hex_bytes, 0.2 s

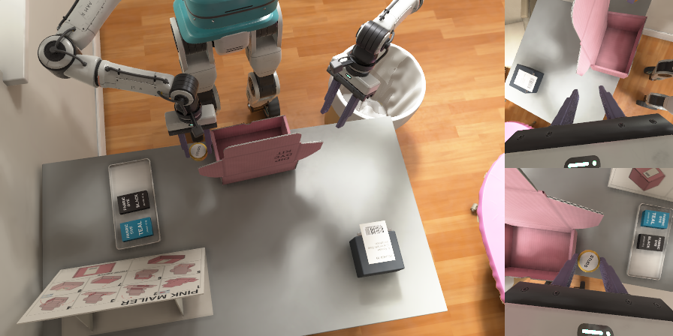R -134 1199 480, 4 97 -22, -98 0 -21, 52. L 244 1096 544, -20 93 -32, -63 13 76, 50. Base. Camera 2083, 2 94 33, 100 -2 0

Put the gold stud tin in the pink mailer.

87458D8138147EE7EE9C58008008008008008009B7800800800
